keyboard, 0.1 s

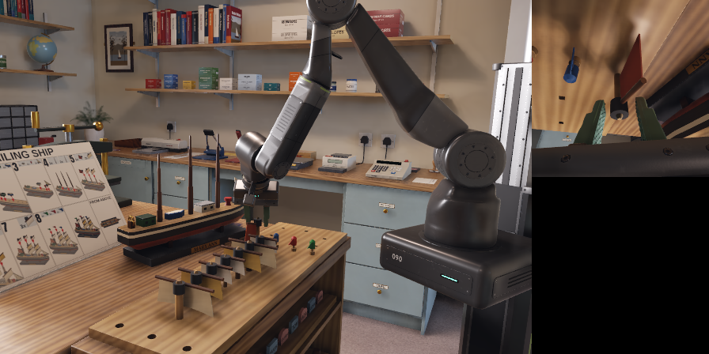R -15 325 1131, 3 89 46, -100 0 7, 36. Base. Camera 403, 0 18 98, 100 -3 0

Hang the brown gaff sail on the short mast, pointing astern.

> x24
